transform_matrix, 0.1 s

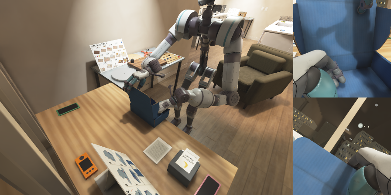R 843 -36 238, 65 0 -76, 76 1 65, 50, tips 21 23 153, 30 93 154, 6 93 154. L 713 45 30, 5 -54 -84, -100 -2 -5, 40, tips 21 -28 153, 29 -88 155, 6 -88 155. Base. Camera 1297 519 751, -58 -54 -62, -70 71 4
right matrix: -0.003 0.762 0.648 0.843 1.000 0.005 -0.001 -0.036 -0.004 0.647 -0.762 0.238; gripper: 0.050; thumb: 0.021 0.023 0.153; index: 0.030 0.093 0.154; middle: 0.006 0.093 0.154
left matrix: -0.010 -0.998 0.054 0.713 -0.840 -0.021 -0.542 0.045 0.542 -0.051 -0.839 0.030; gripper: 0.040; thumb: 0.021 -0.028 0.153; index: 0.029 -0.088 0.155; middle: 0.006 -0.088 0.155
base: 0.000 0.000 0.000

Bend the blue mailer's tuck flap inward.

right matrix: -0.002 0.642 0.767 0.856 1.000 0.004 -0.001 -0.036 -0.004 0.767 -0.642 0.231
left matrix: 0.023 -1.000 0.015 0.710 -0.842 -0.027 -0.538 0.047 0.539 -0.001 -0.843 0.009; gripper: 0.042; thumb: 0.021 -0.027 0.153; middle: 0.002 -0.091 0.158
